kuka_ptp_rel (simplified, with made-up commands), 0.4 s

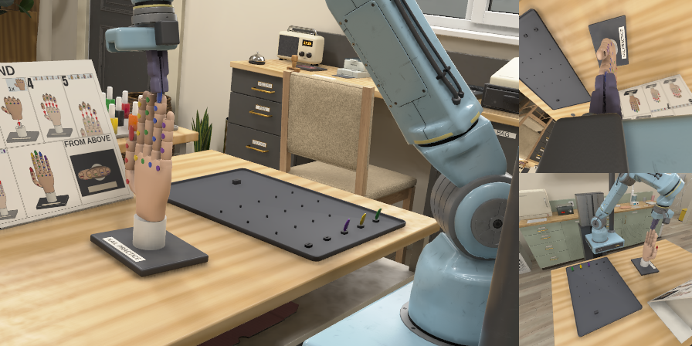R joints -41 32 -41 79 -12 106 156, 541 153 289, -20 0 -98, 17 99 -3, 1. Torso joints 502. Base. Camera -269 901 466, 60 -75 -27, -76 -64 10

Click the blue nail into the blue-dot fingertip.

PTP_REL {A1 0.02, A2 -0.53, A3 -0.02, A4 -0.74, A5 -0.86, A6 1.32, A7 -0.30}
GRIP(16.1)
